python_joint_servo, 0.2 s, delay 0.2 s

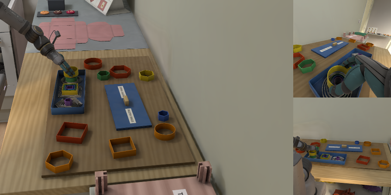R joints -97 32 -73 129 -40 27 156, 471 80 929, 59 12 -80, 22 -98 1, 58, tips 13 3 104, 17 74 105, 3 74 105. Torso joints 516. Base. Camera 517 -1439 1661, 17 85 -50, 98 -17 3
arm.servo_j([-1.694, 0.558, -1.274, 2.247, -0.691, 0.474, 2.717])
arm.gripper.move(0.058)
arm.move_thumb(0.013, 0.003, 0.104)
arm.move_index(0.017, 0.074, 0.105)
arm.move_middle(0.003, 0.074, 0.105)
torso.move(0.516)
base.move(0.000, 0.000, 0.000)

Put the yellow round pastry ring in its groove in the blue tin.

arm.servo_j([-1.654, 0.575, -1.233, 2.234, -0.677, 0.476, 2.701])
arm.gripper.move(0.043)
arm.move_thumb(0.013, 0.016, 0.104)
arm.move_index(0.017, 0.066, 0.105)
arm.move_middle(0.004, 0.069, 0.105)
